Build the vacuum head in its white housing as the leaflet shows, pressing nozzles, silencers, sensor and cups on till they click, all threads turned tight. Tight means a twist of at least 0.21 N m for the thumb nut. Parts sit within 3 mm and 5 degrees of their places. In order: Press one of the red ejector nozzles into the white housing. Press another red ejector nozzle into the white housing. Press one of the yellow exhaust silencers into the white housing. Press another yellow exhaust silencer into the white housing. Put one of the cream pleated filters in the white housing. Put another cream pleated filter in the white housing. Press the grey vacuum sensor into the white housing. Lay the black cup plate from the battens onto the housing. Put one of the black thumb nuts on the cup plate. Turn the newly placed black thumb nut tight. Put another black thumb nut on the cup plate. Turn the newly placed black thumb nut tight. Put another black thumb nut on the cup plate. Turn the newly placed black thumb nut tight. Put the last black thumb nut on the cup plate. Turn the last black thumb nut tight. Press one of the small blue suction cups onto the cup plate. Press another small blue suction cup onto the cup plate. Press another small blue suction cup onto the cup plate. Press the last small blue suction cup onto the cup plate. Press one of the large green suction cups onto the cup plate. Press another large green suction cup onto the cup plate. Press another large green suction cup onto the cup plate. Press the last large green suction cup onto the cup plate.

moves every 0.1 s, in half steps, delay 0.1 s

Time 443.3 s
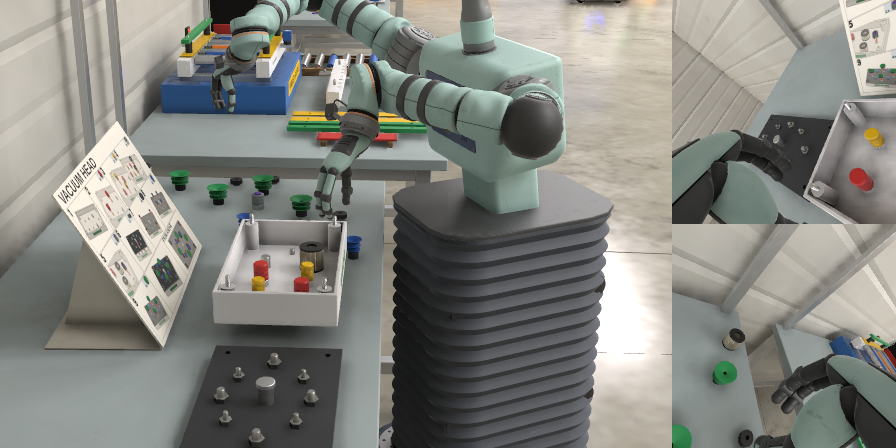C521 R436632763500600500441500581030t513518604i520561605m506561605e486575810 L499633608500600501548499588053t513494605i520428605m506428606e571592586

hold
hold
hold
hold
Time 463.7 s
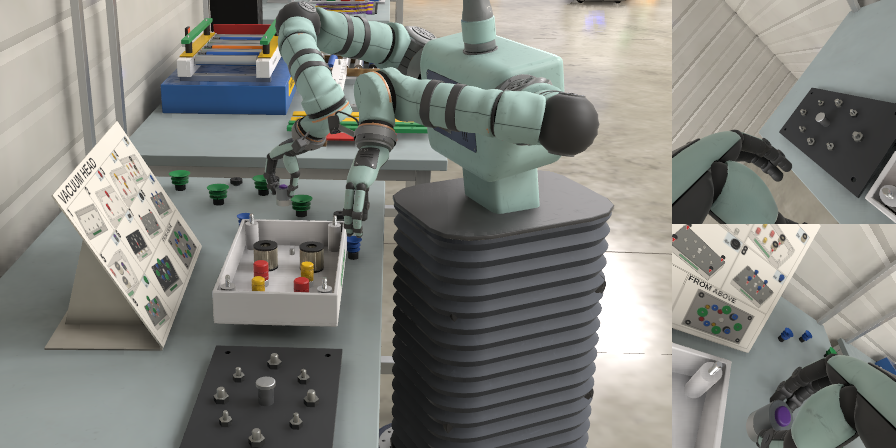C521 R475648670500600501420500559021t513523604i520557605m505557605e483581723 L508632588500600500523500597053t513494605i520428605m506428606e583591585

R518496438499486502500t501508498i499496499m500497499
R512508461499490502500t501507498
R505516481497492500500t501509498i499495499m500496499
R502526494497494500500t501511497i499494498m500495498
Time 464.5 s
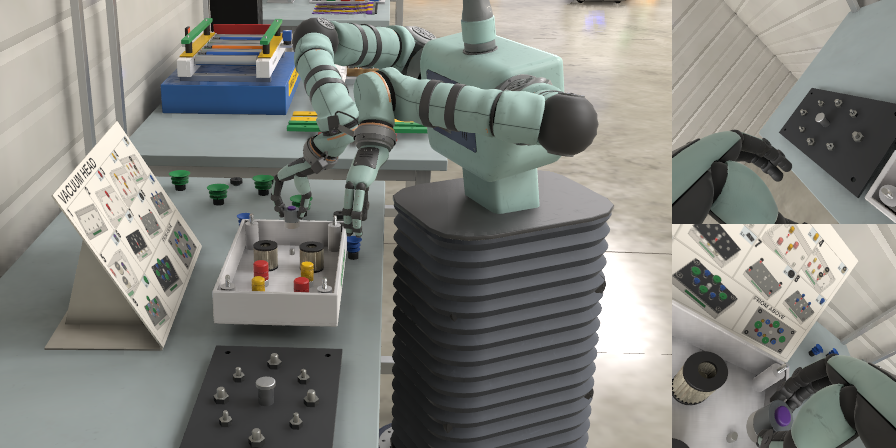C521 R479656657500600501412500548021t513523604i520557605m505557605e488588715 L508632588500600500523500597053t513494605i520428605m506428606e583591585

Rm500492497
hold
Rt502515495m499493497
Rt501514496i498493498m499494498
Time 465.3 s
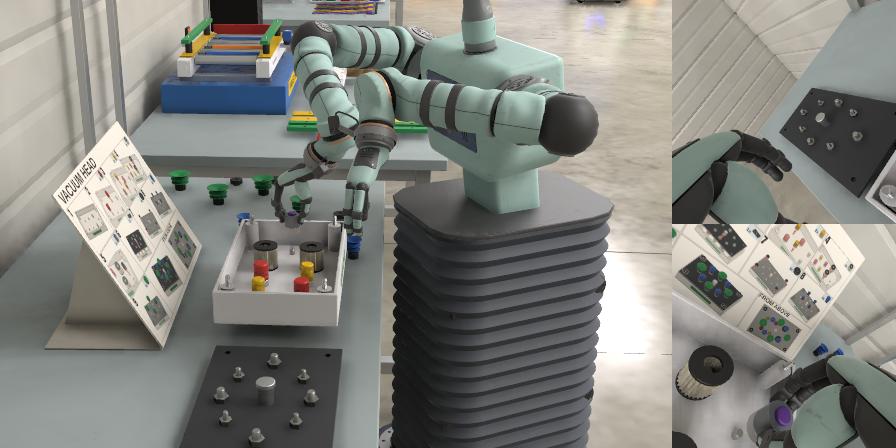C521 R479657657500600500412500547021t513523604i519557605m505557605e488588715 L508632588500600500523500597053t513494605i520428605m506428606e583591585

Rt501515495
Ri500492498
hold
R502500501t501515496m500493498
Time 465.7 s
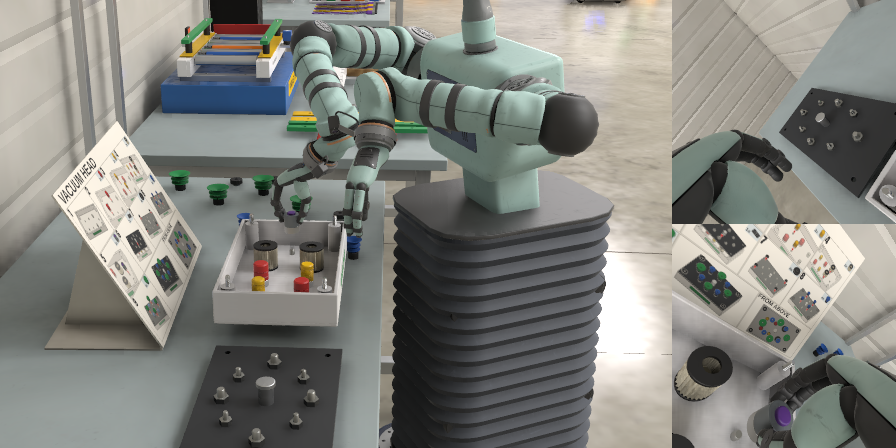C521 R478657657500600500412500547021t513524604i520557605m505557605e488588716 L508632588500600500523500597053t513494605i520428605m506428606e583591585

R502508501
R502518501i498492498
R500530500t501514496m500494498
R500530500t501512496i499493498
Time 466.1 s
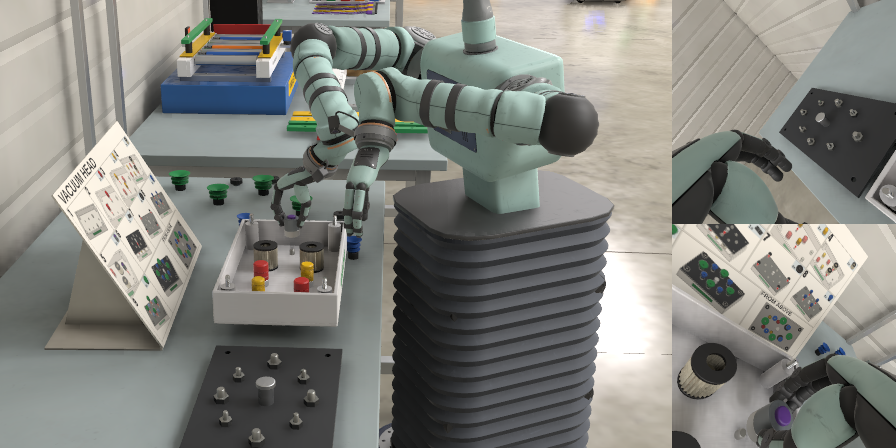C521 R478660657500600500412500547021t513524604i520557605m505557605e488591714 L508632588500600500523500597053t513494605i520428605m506428606e583591585

R502522501t501511497i499494498m501495498
R502514504t501510497
R502508504t501512497
R502506504t501515496i499492498m500494498
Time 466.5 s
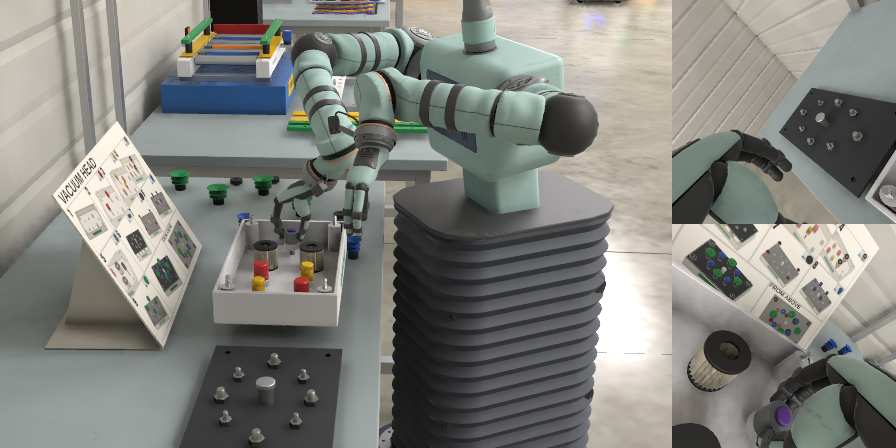C521 R478665656500600500412500547021t513523604i520557605m506557605e488594714 L508632588500600500523500597053t513494605i520428605m506428606e583591585

R500508503t501518495i499491498m499493498
R500506503t501518494m499492497
Rt501517494
Rt502514496i499492498m500493498
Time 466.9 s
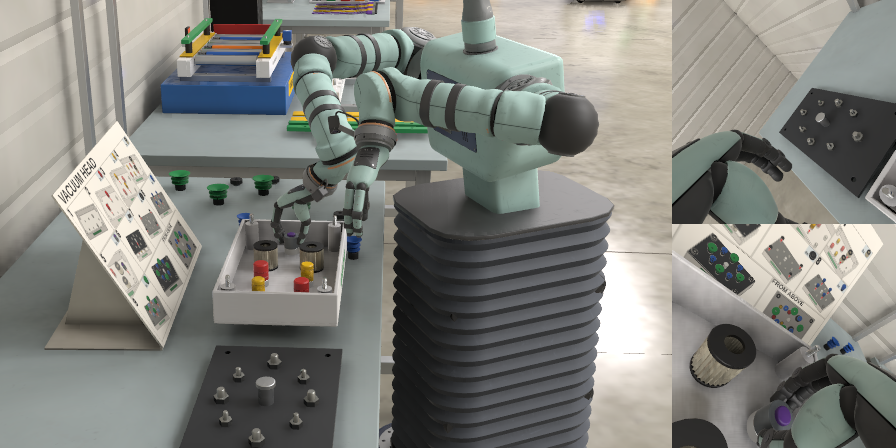C521 R478667657500600500412500547020t513524604i520557605m505557605e488595714 L508632588500600500523500597053t513494605i520428605m506428606e583591585

Rt501513496m500494498
Rt501512497i499493498
Rt502519494i498490497m500491497
Rt503524491i498487496m500488496
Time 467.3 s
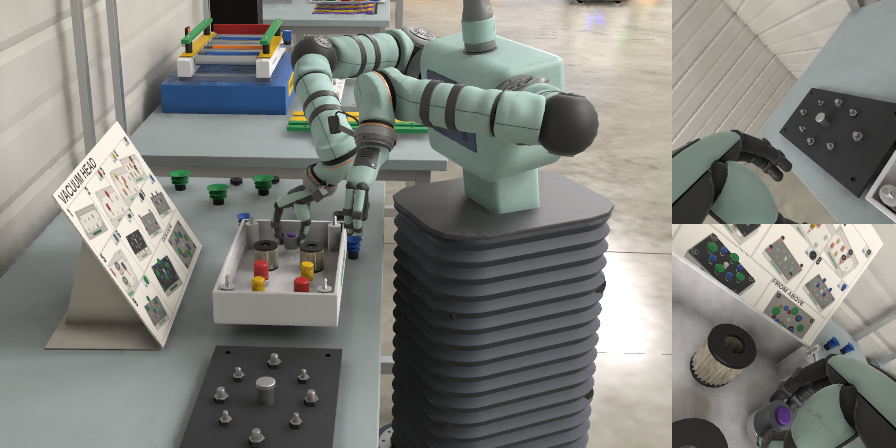C521 R478667657500600500412500547021t513524604i520557605m505557605e488595714 L508632588500600500523500597053t513494605i520428605m506428606e583591585

R502498501t503525490m500488495
R502504501t503526489i498485495m500487495
R500508503e500518497
R500512503
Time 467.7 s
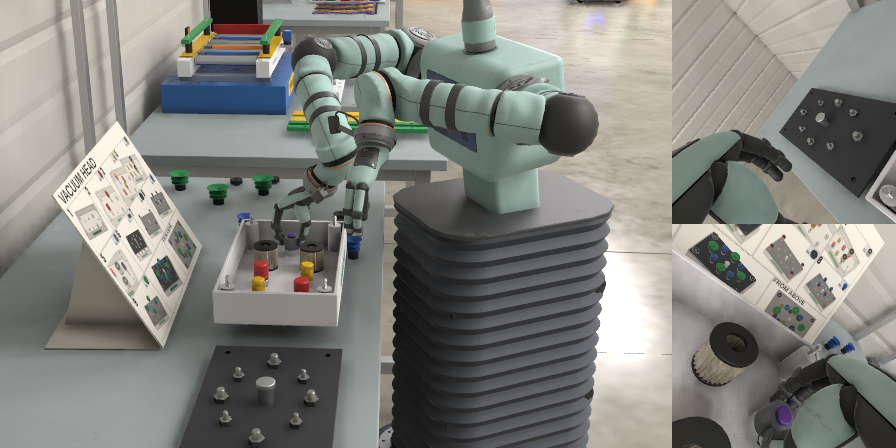C521 R478668656500600500412500547020t513524604i520557605m505557605e488596714 L508632589500600500523500597053t513494605i520428605m506428606e583591585

R500518503 L500498503
R500522503
R500522503
hold
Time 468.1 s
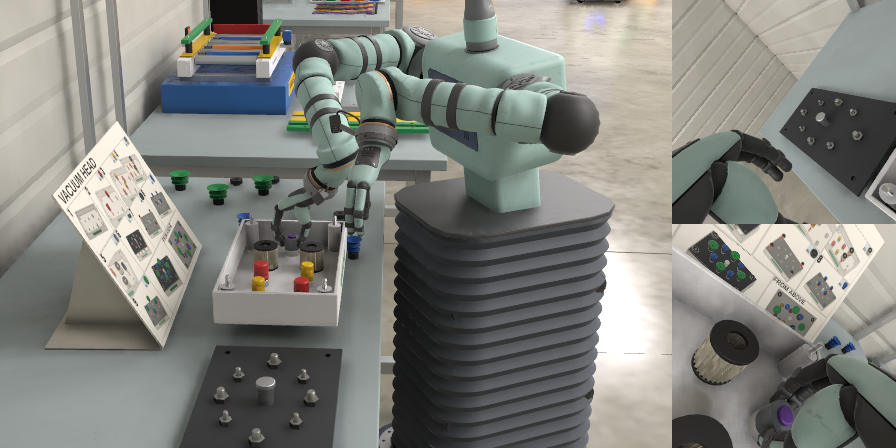C521 R478669657500600500412500547020t513524604i520556604m505557604e488597714 L508632589500600500523500597053t513494605i520428605m506428606e583591585

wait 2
R502514501
R500508503
R500500503
R502492504500500500500
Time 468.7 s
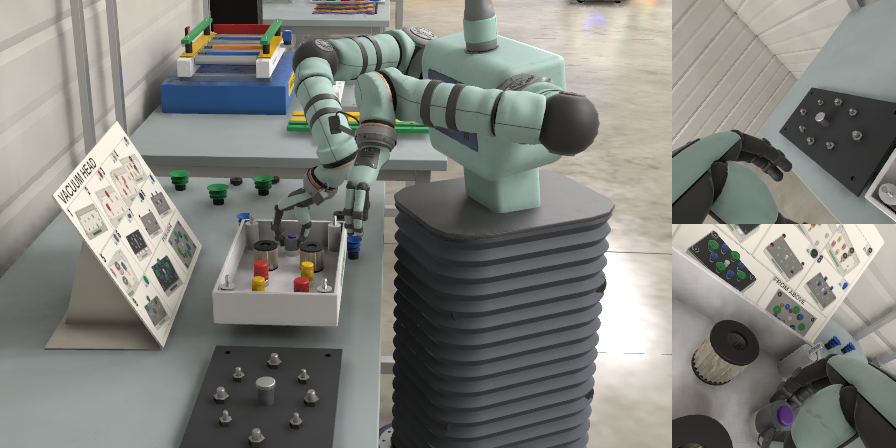C521 R478668657500600500412500547020t513524604i520556604m505556604e488597714 L508632589500600500523500597053t513494605i520428605m506428606e583592585

R502492504
hold
hold
hold
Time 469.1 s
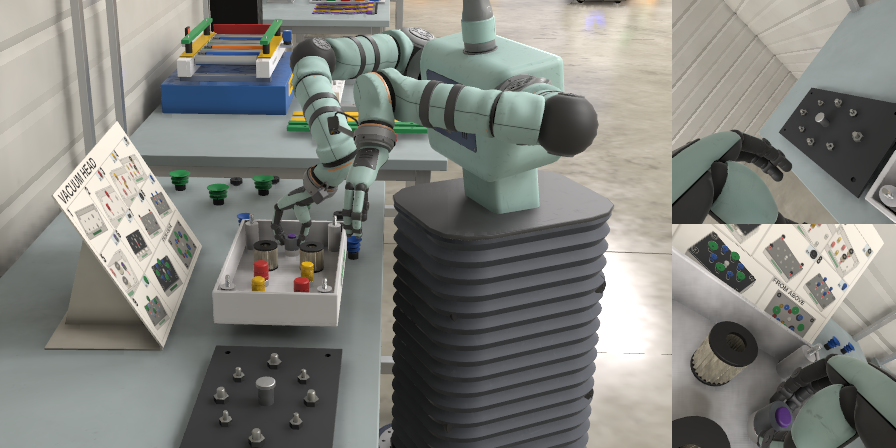C521 R478668657500600500412500547020t513524604i520556605m506556605e488596714 L508632588500600500523500597053t513494605i520428605m506428606e583591585

Rt502521493i499490497m499490496
Rt500507498i500496499m500497499
Rt500499500i500501500m500501500
Rt500499500
Rt500499500i499502500m500502500
Rt500498500i500502500m500502500
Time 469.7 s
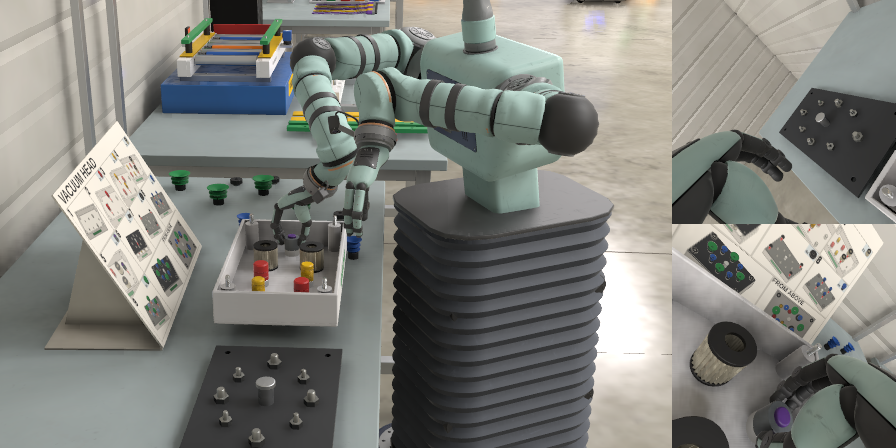C521 R478668657500600500412500547024t513521604i520558605m505558605e488596714 L508632589500600500523500597053t513494605i520428605m506428606e583591585

Rt500494500i500506500m500506500
Rt500493500i500506500
Rt500495500i500504500
Rm500501500
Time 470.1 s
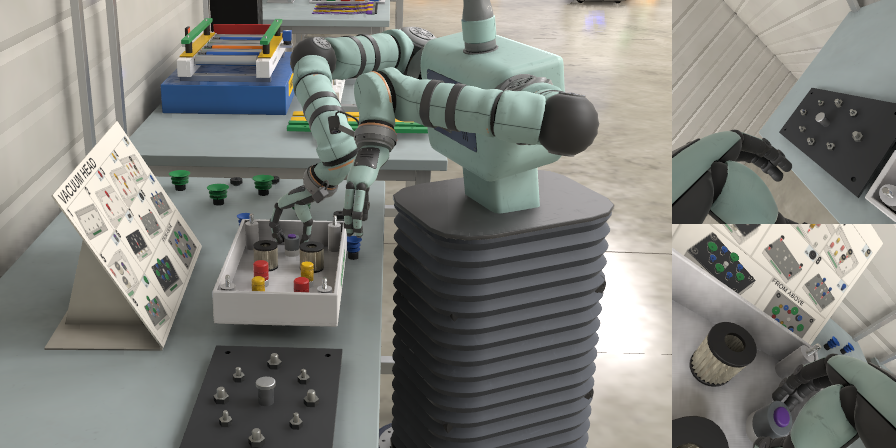C521 R478668657500600500412500547037t513515604i520564605m505564605e488596714 L508632589500600500523500597053t513494605i520428605m506428606e583591585

hold
hold
R502486501 L496502495t500495500i500504501m500505500
R500474503 L489508484t500489499i500506500m500505499
R500462507 L479518469500504500500t500498500i500502500m500502500
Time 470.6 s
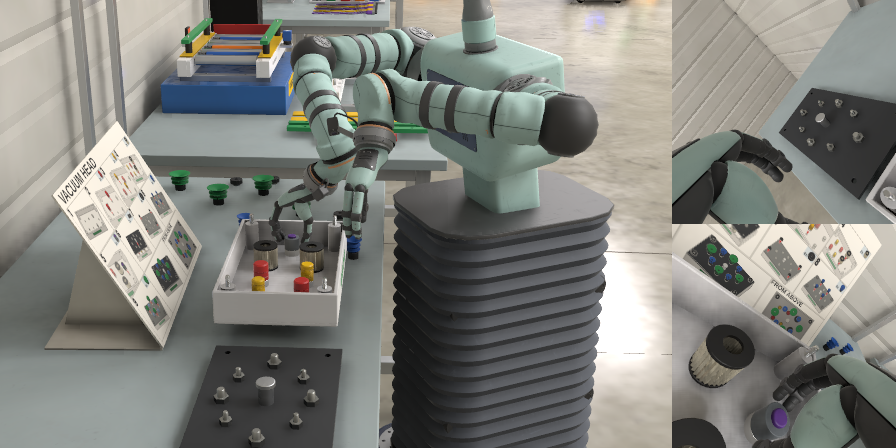C521 R478665657500600500412500547037t513515604i520564605m505564605e488594714 L507633587500600500523500597045t513489605i520431606m506431605e583592585

R497452513 L465526453500510500500t500495500i500503500m500504500
R491448528 L458534440499514502500t500502500i500499500m500501500
R483450548 L453538433499516502500
R475456569e464464560 L452540431499518502500i500499500m500499500
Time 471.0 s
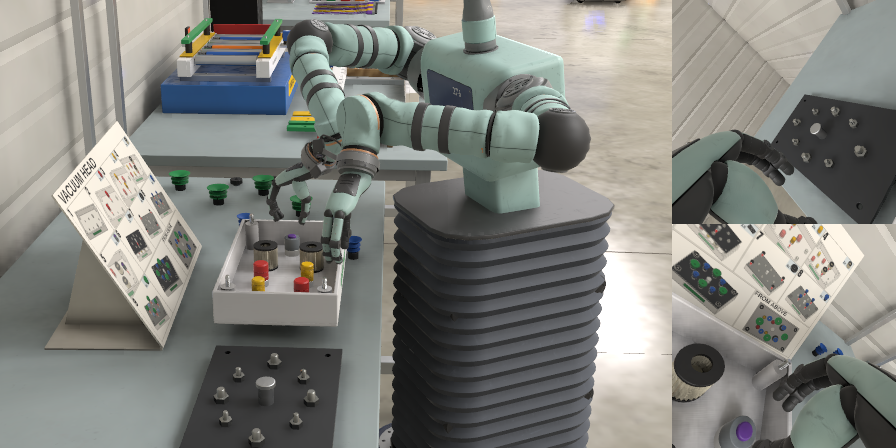C521 R476655662500600500412500547037t513515604i520564605m505564605e484585720 L498641573501600501532499595042t513488604i520432605m506433605e579599584

R470464585e458470574 L451540429499520502500
R466470593e462474579 L451540429498520503500
R465472594e467474583 L451540429498518503500
R466472593e474476583 L452540428498518503500
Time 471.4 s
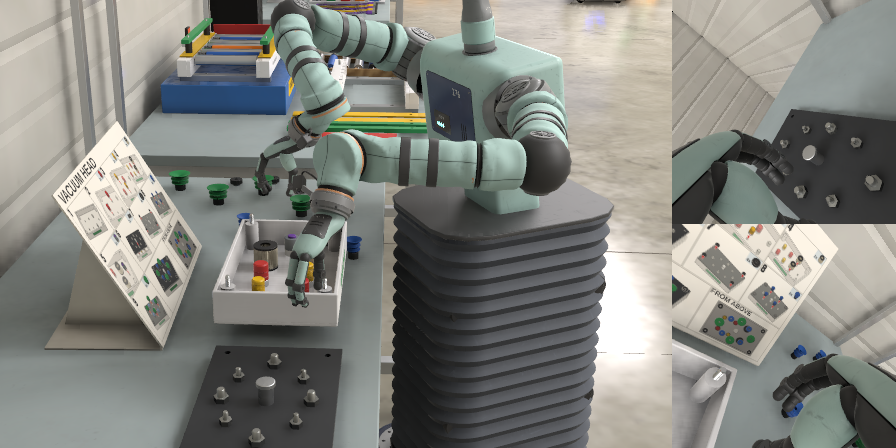C521 R469648681500600499412500547037t513515604i520564605m505564605e475578739 L487651557501600501545499589044t513489604i520432605m506433605e572608584

R466474593 L452540431498518503500
R467474596 L458536437498518503500
R467476596 L463532446499516502500
R465474594 L472520461496510502500
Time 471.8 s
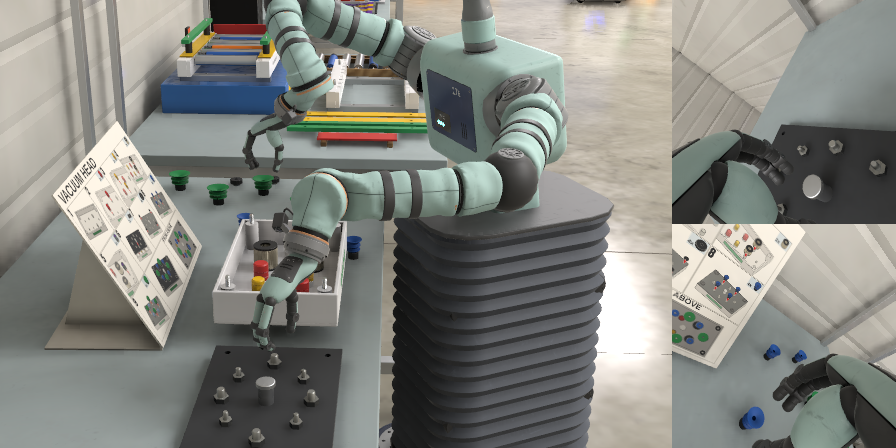C521 R461643701500600499412500547037t513515604i520564605m505564605e472573760 L477660543501600502556498583044t513489604i520432605m506433605e560615588

R465476594 L484510478496506502500
R468474594 L493502492
R468474594
R466474593e520502591
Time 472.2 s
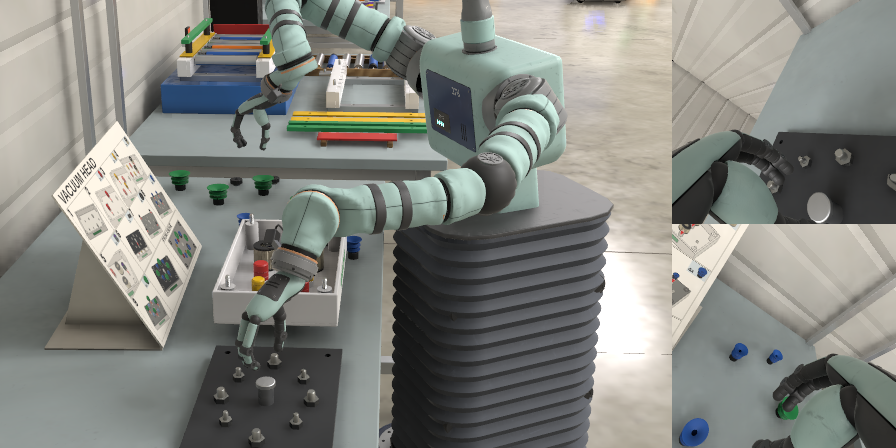C521 R453638721500600499412500547037t513515604i520564605m505564605e475569781 L475662539500600500558500581044t513489604i520432605m506433605e557616589

R468474591
R471478584
R475480572
R481484551
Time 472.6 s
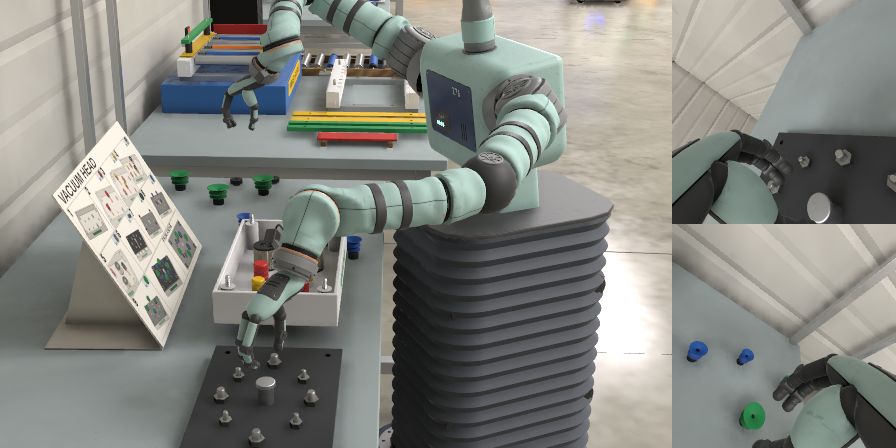C521 R446633739500600499412500547037t513515604i520564605m505564605e481570800 L475662539500600500558500581044t513489604i520432605m506433605e557616589

R490490530
R497494513
hold
R502498501
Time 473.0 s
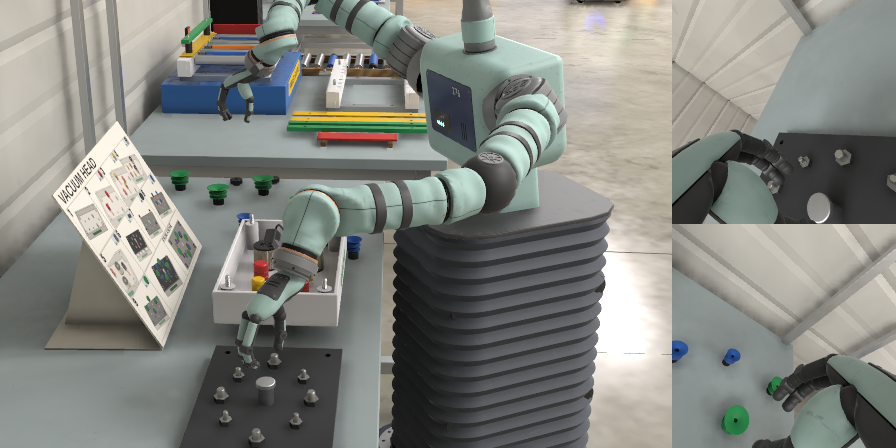C521 R445632743500600500412500547037t513515604i520564605m505564605e483570803 L475662539500600500558500581044t513489604i520432605m506433605e556616589

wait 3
L503494502
hold
L503496502
hold
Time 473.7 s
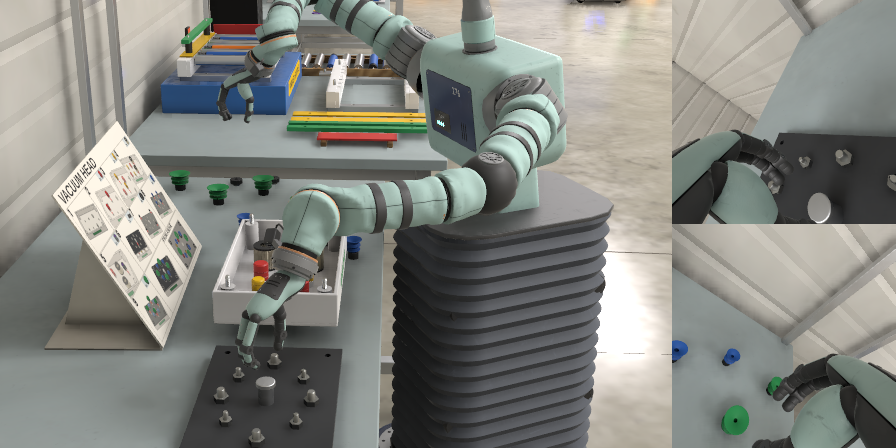C521 R445632743500600500412500547037t513515604i520564605m505564605e483570803 L475661539500600500558500581044t513489604i520432605m506433605e557616589

hold
L503508502
L503522500
L503542500
L502556501t500497500i500503500m500503500
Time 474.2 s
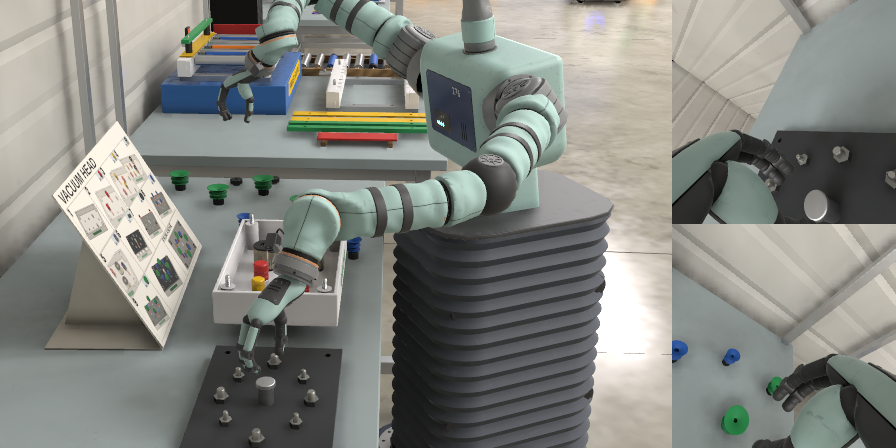C521 R445632743500600500412500547037t513515604i520564605m505564605e483570803 L475665539500600500558500581044t513489604i520432605m506433605e556619590

L502546501t500495500i500505500m500505500
L502530501i500505500m500505500
L503512502t500495500i500505500m500505500
Li500505500m500505500
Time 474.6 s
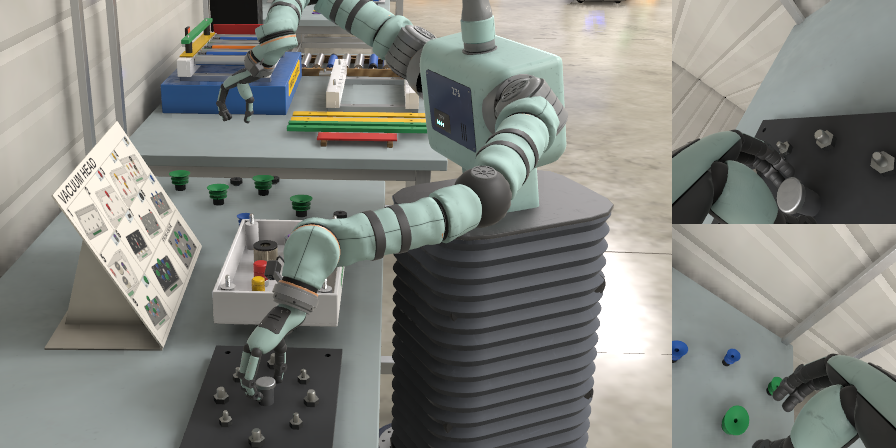C521 R445632743500600500412500547037t513515604i520564605m505564605e483570803 L475675539500600500558500581035t513485604i520437605m506437605e555623591

L503496502t500496500i500504500
Lt500498500i500501500m500501500
R502498501 Lt500492499i500504499m500504499
Lt499497500i500505500m500505500
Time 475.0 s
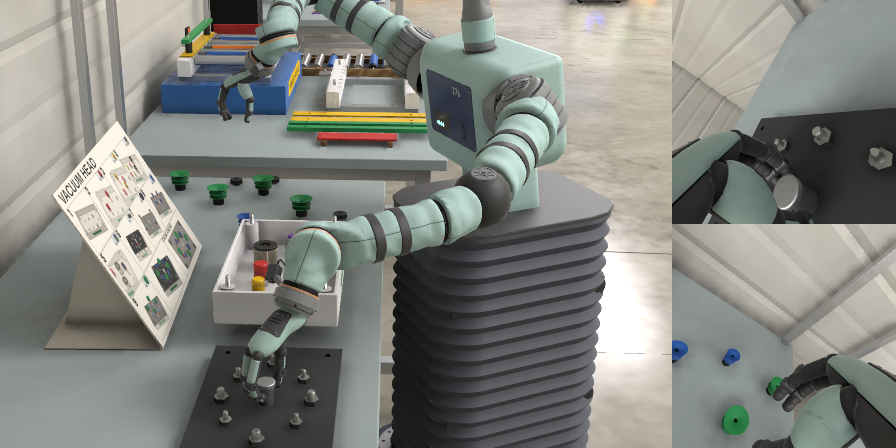C521 R445632743500600500412500547037t513515604i520564605m505564605e483570803 L475675539500600500558500581027t513481604i520441605m506441605e555623591

Lt499496500
Lt500497500i500504500m500504500
Li500505500m500505500
Lt500501500i500501500m500501500
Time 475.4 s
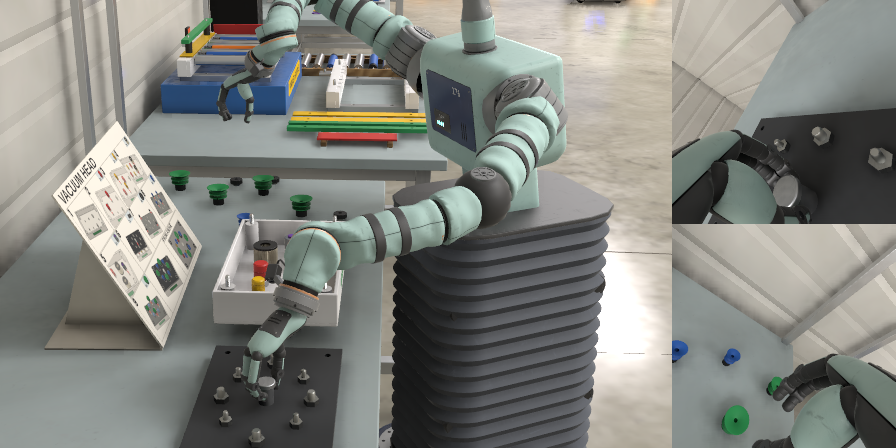C521 R445632743500600500412500547037t513515604i520564605m505564605e483570803 L475675539500600500558500581018t513477604i520446606m506447606e555623591

Lt501494499i499503499m500503499
Lt501487496i499506498m499505497
Lt502482494i499508497m499507496
hold
Li498509497m500508497
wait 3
L500484503
L500468503t501489497i499506498m500505498
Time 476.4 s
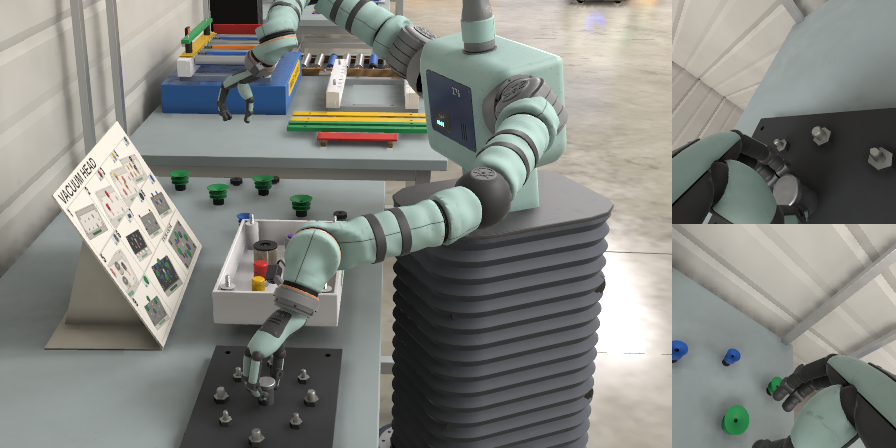C521 R445632743500600500412500547037t513515604i520564605m505564605e483571803 L475675539500600500558500581015t513475604i520447605m505448605e555622591

L503442502i499507498
L505418504t501487496i499508498m500506498
L504396505t501485495i499509497m500507497
L504386505t501484495
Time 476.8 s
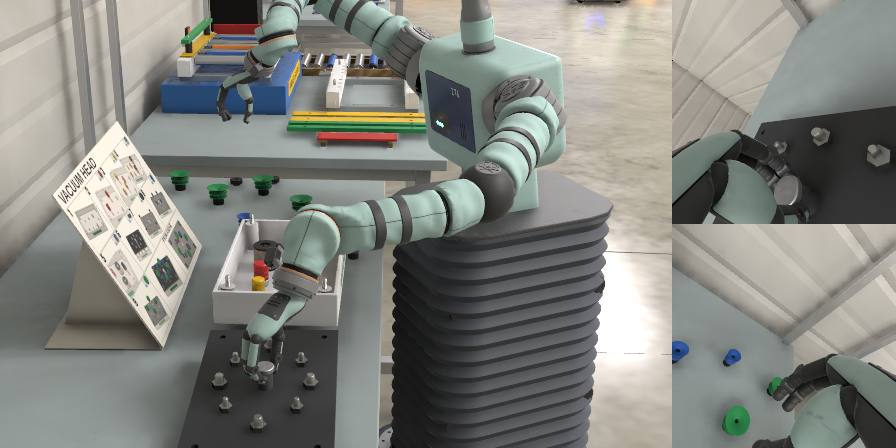C521 R445632743500600500412500547037t513515604i520564605m505564605e483570803 L475664538500600500558500581015t513475604i520446605m505448605e557616589

L502398507
L502414504i498509497
L500436503
L502456504
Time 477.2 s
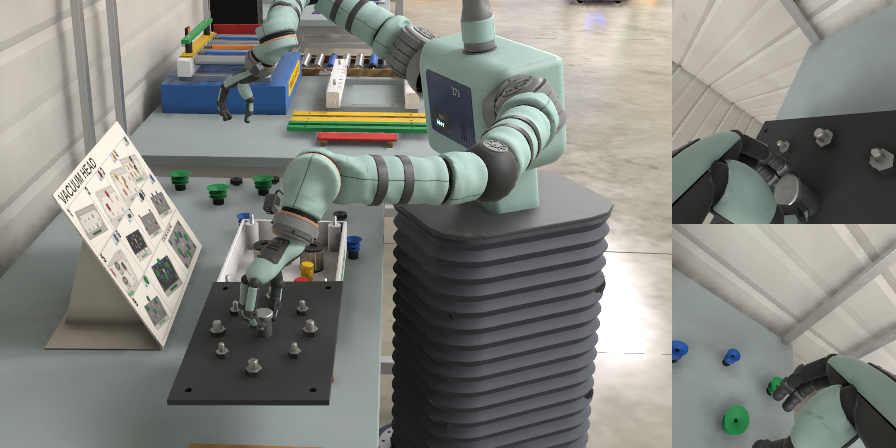C521 R445632743500600500412500547037t513515604i520564605m505564605e483570803 L475644539500600500558500581015t513475604i520447605m506448605e556609589

L504474505
hold
hold
hold
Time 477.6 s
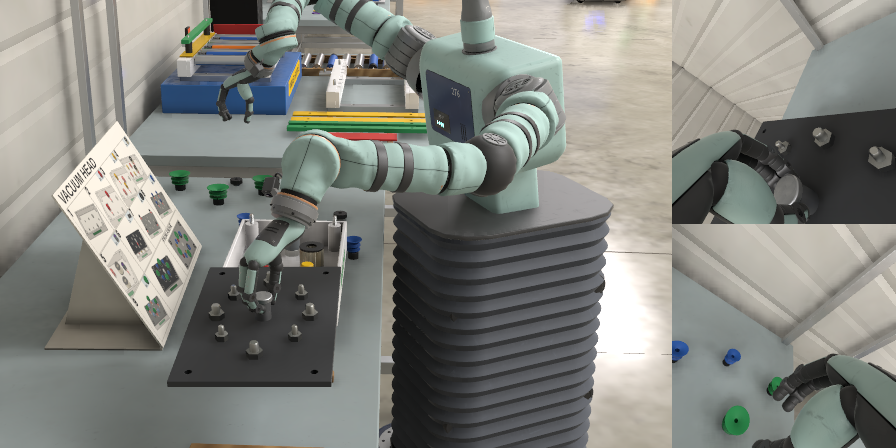C521 R445632743500600500412500547037t513515604i520564605m505564605e483570803 L475642539500600500558500581015t513475604i520446605m506448605e556608589

hold
hold
L502490507
hold
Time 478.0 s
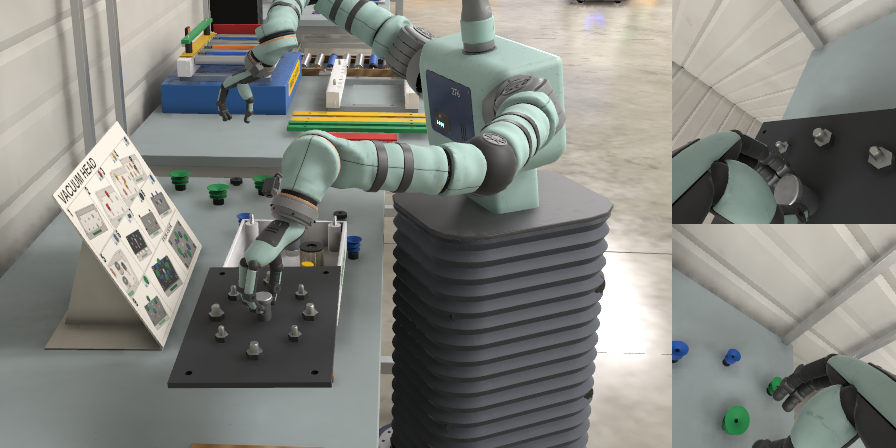C521 R445632743500600500412500547037t513515604i520564605m505564605e483570803 L475642539500600500558500581015t513475604i520446605m506448605e556608589

hold
hold
L502490514
L503490525
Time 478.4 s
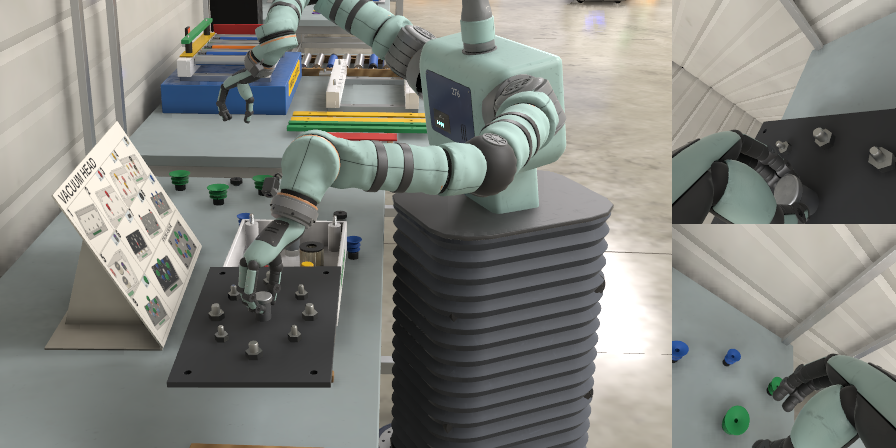C521 R445632743500600500412500547037t513515604i520564605m505564605e483570803 L475642539500600500558500581015t513475604i520446605m506448605e556608589

L506488545e518494493
L506488565
L505488579
L503490591
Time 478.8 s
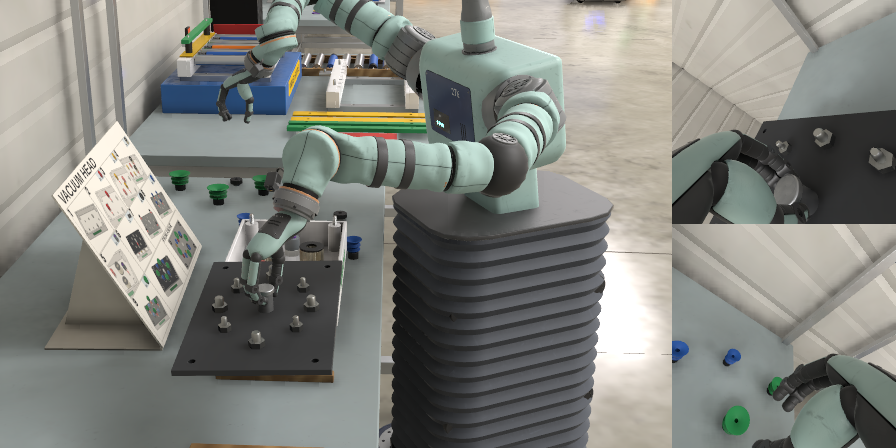C521 R445632743500600500412500547037t513515604i520564605m505564605e483571803 L475642549500600499558500581015t513475604i520446605m506448605e562608587

L504490596
L504488596
L504490596
L504490596
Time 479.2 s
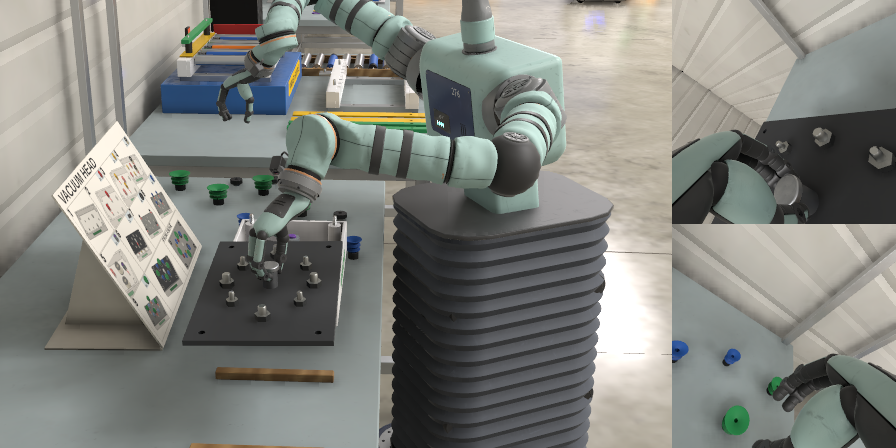C521 R445632743500600500412500547037t513515604i520564605m505564605e483571803 L476642569500600499558501581015t513475604i520446605m506448605e564607586

L504488596
L504488596
L504490596
L503490598
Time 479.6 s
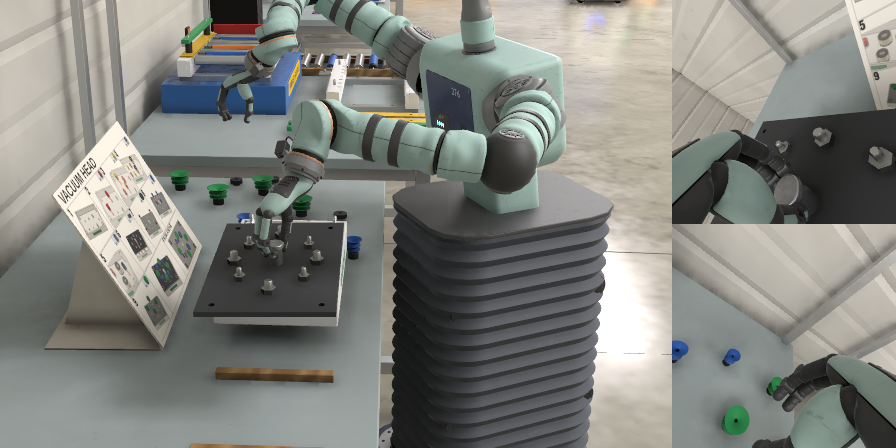C521 R445632743500600500412500547037t513515604i520564605m505564605e483571803 L476642590500600500558500581015t513475604i520446605m506448605e561606587

L504490596
L504490596
L504490596
L504490594
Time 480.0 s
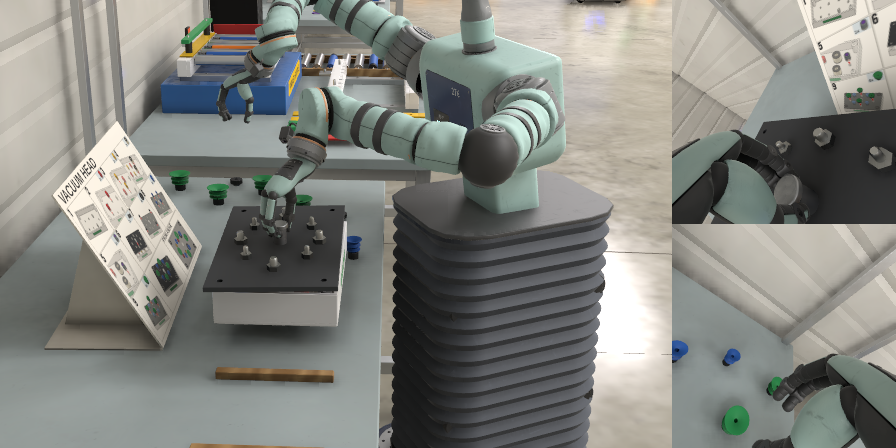C521 R445632743500600500412500547037t513515604i520564605m505564605e483571803 L477642610500600500558500581015t513475604i520446605m506448605e553604590

L504488584
L502488570
L502490550
L504492531
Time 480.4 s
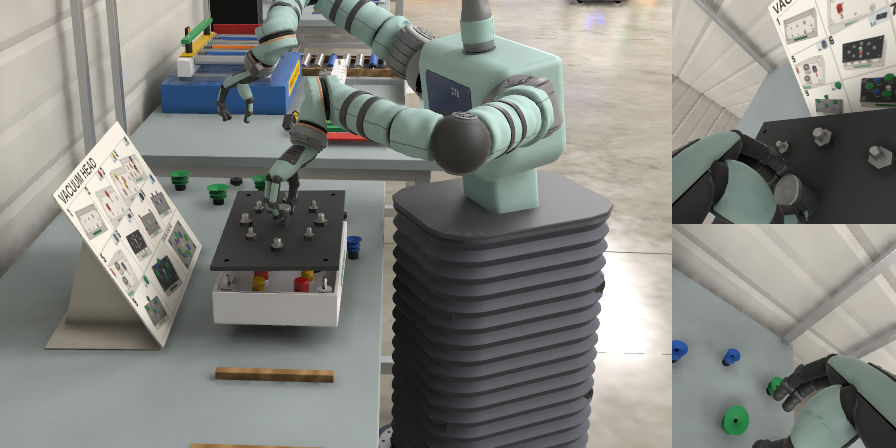C521 R445632743500600500412500547037t513515604i520564605m505564605e483571803 L477641627500600500558500581015t513475604i520446605m506448605e545601595

hold
hold
hold
hold
